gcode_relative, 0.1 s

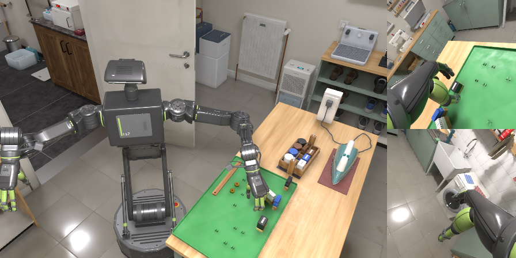R 521 -398 349, 0 0 -100, 99 -16 0, 96, tips 15 -12 123, 21 106 124, 4 106 125, -13 107 122, -28 104 102. L 522 497 166, 1 -1 -100, -96 -27 -1, 52, tips 15 -13 124, 24 -81 126, 6 -80 126, -10 -40 66, -22 -39 59. Base. Camera 1298 141 1256, -76 10 -64, 12 99 0

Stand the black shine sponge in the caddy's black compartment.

T1 G91 G1 X-0.2 Y0.7 Z0.3
T2 G91 G1 X1.3 Y2.8 Z-3.2 A0.1 B0.1 C1.5 S49.9
T2 M100 (thumb) 0.0 -2.0 0.0
T2 M100 (index) 0.0 2.1 0.0
T2 M100 (middle) 0.0 2.0 0.0
